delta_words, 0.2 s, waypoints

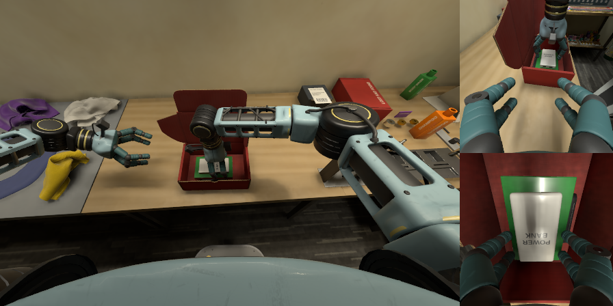R -35 527 300, 12 99 0, -4 0 100, 74, tips 19 -44 131, 19 46 131, -19 44 131, -19 -44 131. L -276 445 312, 85 50 15, 17 0 -98, 63, tips 19 40 131, 19 -40 131, -19 -40 131, -19 39 131. Base. Head -1 56. Camera 581, 0 83 55, 100 0 0

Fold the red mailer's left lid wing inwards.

R right 3 up 58 near 7 close 11t500508500i500491500m500493500r500508500 L right 0 tipaway 0t500500500i500500500m500500500r500500500 B500500500
